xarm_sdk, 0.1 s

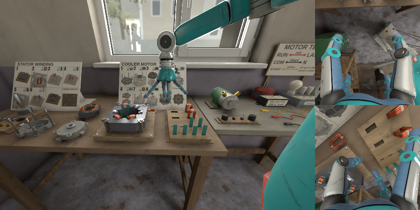R 457 -386 111, -3 1 -100, -86 51 3, 34, tips 0 -24 123, 96 0 109, 0 24 123, -93 0 111. L 464 168 419, 0 0 -100, 0 -100 0, 126, tips 0 73 123, 73 0 123, 0 -73 123, -73 0 123. Head -41 26. Camera 146 -61 290, 67 -59 -44, -66 -75 0
right.set_servo_cartesian([456.8, -386.3, 110.7, 178.1, -0.6, -120.4])
right.set_gripper_position(228)
right.move_thumb(0.0, -23.6, 122.9)
right.move_index(95.9, 0.0, 108.9)
right.move_middle(0.0, 23.7, 123.3)
right.move_ring(-93.4, 0.0, 111.1)
left.set_servo_cartesian([464.3, 168.1, 419.0, 180.0, 0.1, 0.0])
left.set_gripper_position(850)
left.move_thumb(0.0, 72.7, 123.1)
left.move_index(72.8, 0.0, 123.1)
left.move_middle(0.0, -72.8, 123.1)
left.move_ring(-72.8, 0.0, 123.1)
head.move(-41.3, 26.3)

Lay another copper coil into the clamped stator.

right.set_servo_cartesian([410.2, -431.9, 107.9, 179.1, -0.4, -126.5])
right.move_thumb(0.0, -23.4, 122.9)
right.move_index(95.7, 0.0, 109.4)
right.move_middle(0.0, 23.8, 123.3)
right.move_ring(-96.1, 0.0, 108.8)
left.set_servo_cartesian([464.0, 168.1, 419.2, 180.0, 0.1, 0.1])
